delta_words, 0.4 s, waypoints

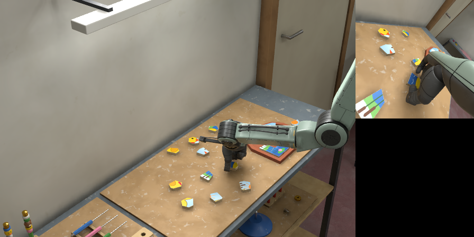R 177 1201 1530, 0 100 -1, 36 0 93, 26, tips 22 25 129, 22 87 131, 8 52 90, -13 49 79. Base. Camera 1227, -1 54 84, 100 2 0

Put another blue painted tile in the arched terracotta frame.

R down 7 tipaway 0 close 9t501505500i500493500m500501500r500500500 B500500500
